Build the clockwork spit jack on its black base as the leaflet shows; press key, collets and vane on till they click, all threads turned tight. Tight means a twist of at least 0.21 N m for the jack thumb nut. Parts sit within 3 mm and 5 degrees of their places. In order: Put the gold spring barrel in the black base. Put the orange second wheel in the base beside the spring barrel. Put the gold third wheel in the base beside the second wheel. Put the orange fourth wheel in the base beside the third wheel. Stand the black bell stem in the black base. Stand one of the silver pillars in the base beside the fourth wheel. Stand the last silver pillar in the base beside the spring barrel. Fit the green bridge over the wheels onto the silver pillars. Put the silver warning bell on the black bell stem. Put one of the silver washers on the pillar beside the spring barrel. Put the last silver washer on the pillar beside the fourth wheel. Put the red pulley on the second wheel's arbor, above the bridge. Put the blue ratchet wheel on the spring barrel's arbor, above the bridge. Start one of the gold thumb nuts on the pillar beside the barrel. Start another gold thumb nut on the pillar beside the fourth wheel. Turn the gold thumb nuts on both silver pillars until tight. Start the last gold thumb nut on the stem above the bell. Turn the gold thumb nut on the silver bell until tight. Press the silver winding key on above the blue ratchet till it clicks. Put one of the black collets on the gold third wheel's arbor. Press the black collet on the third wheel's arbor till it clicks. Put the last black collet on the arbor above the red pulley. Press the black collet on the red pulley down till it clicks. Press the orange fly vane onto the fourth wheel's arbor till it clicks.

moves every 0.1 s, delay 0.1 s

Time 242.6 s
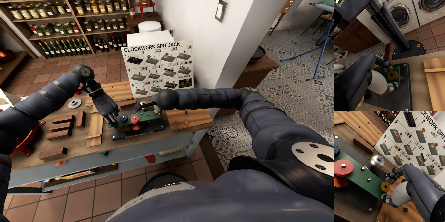C555 R494621335500600500473500596035t515521624i524572625m506571625r490540566l478539558e580586321 L436622322501600501438500578035t518478625i523428626m506428625r490459561l478460555e389573275

Rl501500501 Lt499500500l500500502
Lt499500500r500500502
Ll501500502
Lr500499501
Lr500499501
R499500499500499500500 Ll500500501
R497499498500485500500
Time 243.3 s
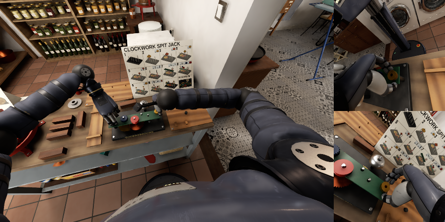C555 R494621335500600500472500596035t515522624i524572625m506571625r490540566l479539559e580586321 L436622322501600501438500578034t515478624i523429626m506429625r490460565l479460558e389573275

R494499497500468500500
R496499498500459500500
R498499499500456500500t500501500i500499500m500499500
R500499500500456501500t500504500i500496500m500495500e524478497
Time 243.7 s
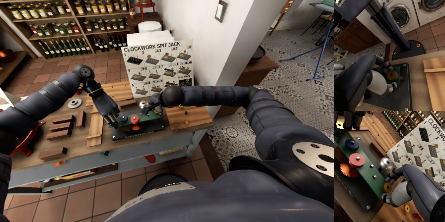C555 R492621334501600500438500579035t515522624i524572625m506571625r490540566l479539559e588582320 L436622322501600501438500578034t515478624i523429626m506429625r490460566l478460559e389573275

R500499500500457501500i500496500
R500499501500469501500t500504500i500496500m500495500
Rt500504500i500496500m500495500
R500499500500497501500i500496500
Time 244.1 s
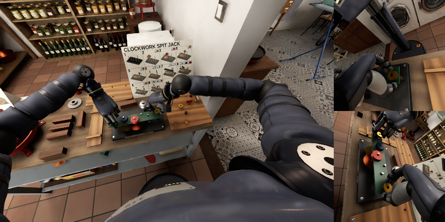C555 R492621334500600501405500532027t515525624i524568625m506567625r490540566l479539559e594575319 L436622322501600501438500578034t515478624i523429626m506429625r490460566l478460559e389573275

Rt500501500i500499500m500499500
Rt501511497i499496498m500496497r500500498l500500499
Rt502521493i499491497m500491495r500500497l500500497
Rt503532487i498485495m499485493
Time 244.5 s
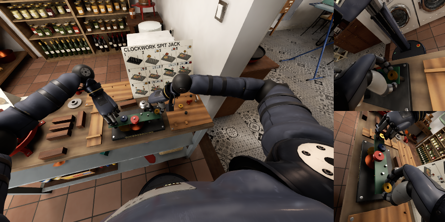C555 R492621334500600501404499529023t515527624i523566625m506564625r490540566l479539559e595574319 L436622322501600501438500578034t515478624i523429626m506429625r490460566l478460559e389573275

Rt504534486i498483495m499484493r500500497
R499499499500510500500t504534485i497482494m499483493r500500497l501501498
R499500499500523500500l501501498
R499500499500530500500t505534485r500500497l501501498
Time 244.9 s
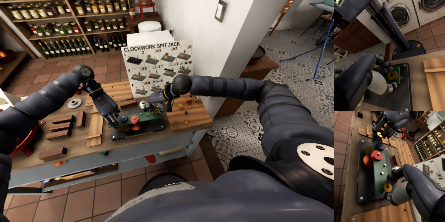C555 R492621334500600501408500539019t514529624i524565625m505562624r490540562l479540556e595575319 L436622322500600501438500578034t515478624i523429626m506429625r490460566l478460559e389573275

R500500500500533500500r500500497l500500498
R500500500500534500500
R500500500500534499500t513533486r500501497l500500498
R500499500500533499500e472511507
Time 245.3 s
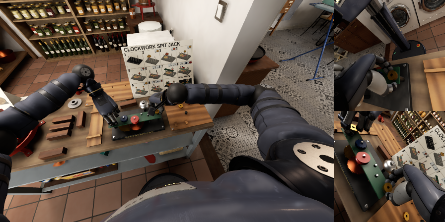C555 R492621334499600500436499577017t506531622i524563625m505563625r490540559l479540553e590581319 L436622322501600501438500578034t515478624i523429626m506429625r490460566l478460559e389573275

R500499500500533499500t518532487i497485495l500501498
R500499500500524500500t519531488i497486495m500485493r500501499
R498499498t518528489m500491496
R497499498500502500500t519526490m500492497r500501499
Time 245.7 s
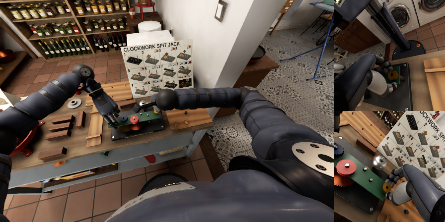C555 R492621334500600501470499595015t507531623i523564625m505559623r490541557l478541551e579585321 L436621322500600501438500578034t515478624i523429626m506429625r490460566l478460559e389573274

Rt519525490i498486495m500493497r500501499
R500500500
Rr499501499
Rt518525490
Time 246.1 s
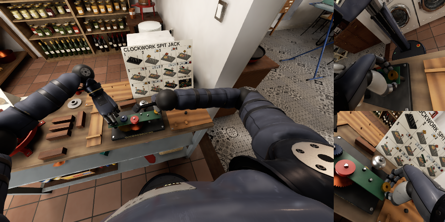C555 R493621335500600501471499596015t511531623i524565625m505557623r490542556l478541551e579585321 L436621322500600501438500578034t515478624i523429626m506429625r490460566l478460559e389573275

Rt515524491i497484495m500499500
hold
Ri497483494m500502501
Rt509515495i499490497m500501500
Rt502502500i500498500m500499500
Rt500499500i501501500m500500499
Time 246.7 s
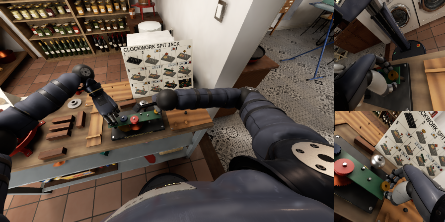C555 R493621335500600501471499596014t513531623i523565625m505556622r490543556l478541551e579585321 L436621322500600501438500578034t515478624i523429626m506429625r490460566l478460559e389573275

Rt501498500i500503500m500502500
Rt502497500i500504500m500504500
R496500498t503495500i500506500m500510501r500499501l500499501
Rt503494501i500504500m501514503r501497503l501498503
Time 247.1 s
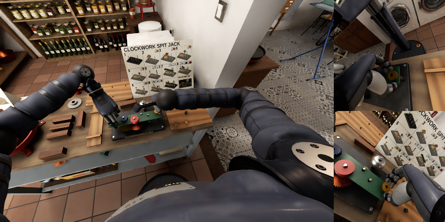C555 R493621335500600501471499596021t512527624i523569625m505558622r490543556l478541551e579585321 L436621322500600501438500578034t515478624i523429626m506429625r490460566l478460559e389573275

Rt504494501i500501500m501516503r500498506l501498505
R500500500t502497501m501508502
R501500500t501500500m500502501r500500503
Rr500500502l500500502
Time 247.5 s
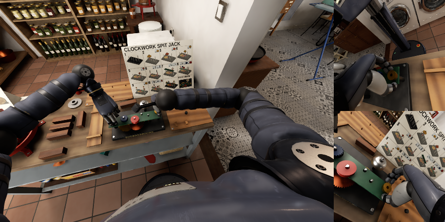C555 R492621334500600501471499596036t515521625i523571626m506573625r490540561l479539556e579586321 L436621322501600501438500578034t515478624i523429626m506429625r490460566l478460559e389573275

Rr500500502
Ri500501500r500500502l500500502
Rr500500502
Rr500500502l501500502
Rr500500502
hold
R500495500 L498495499500502500500
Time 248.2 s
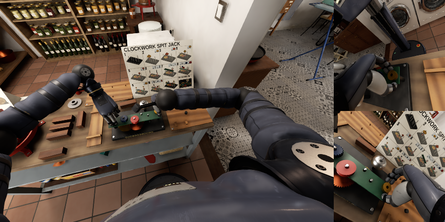C555 R492621334500600501470499596034t515522624i524572626m506572625r490540565l479539559e579585321 L436621322501600501438500578034t515478624i523429626m506429625r490460566l478460559e389573275

R500483500 L495483497499503500500e495483501
R503476502500497500500 L486474497e490476497
R511483508500490500500 L470476499e487474493
R520497514500482500500 L462486501e488480491
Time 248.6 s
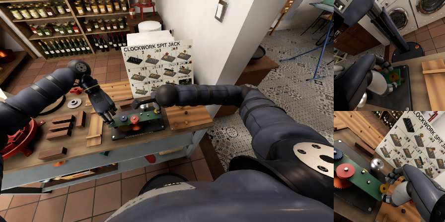C555 R493615335500600501469499595035t515522624i524572626m506572625r490540566l479539559e580583323 L433615322500600500440500580034t515478624i523429626m506429625r490460566l478460559e387567274

R529508520500475501500 L468498502
R535516524500472501500 L481505501
R537518525501471501500 L493505501
R536518524501471501500
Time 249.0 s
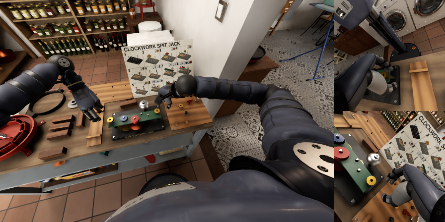C555 R504617342500600500439500579035t515522624i524572626m506572625r490540566l479539559e600577315 L420613322501600500440501580034t515478624i523429626m506429625r490460566l478460559e384563271

R535517524501472502500 L500500500
R533516524501473502500
R528515520501475501500
R521515515501479501500
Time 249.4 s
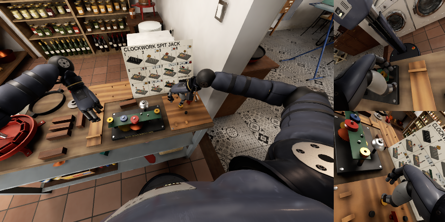C555 R519625353498600501412498548034t515522624i524572626m506572625r490540566l479539559e613571306 L420613322501600500440501580034t515478624i523429626m506429625r490460566l478460559e384563272

R513519509501488501500
R507520505
R502512501
hold
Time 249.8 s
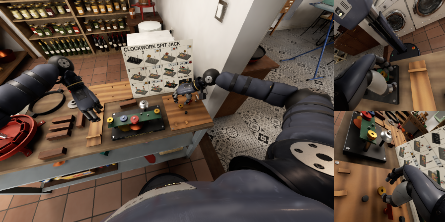C555 R526632357496600501405496530034t515522624i524572626m506572625r490540566l479539559e614572305 L420613322501600500440501580034t515478624i523429626m506429625r490460566l478460559e384563271

R500500499
hold
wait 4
R500504500
R500509500500500499500e498500502
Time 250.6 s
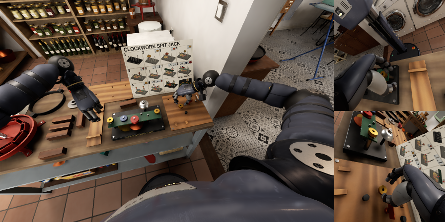C555 R526633357496600501405496530034t515522624i524572626m506572625r490540566l479539559e614573305 L420613322501600500440501580034t515478624i523429626m506429625r490460566l478460559e384563272

R500513500e497501502
R500513500t500504500i500495500m500496500
R500511499m500495500
R500507500t500504500i500494500m500495500 L500500500
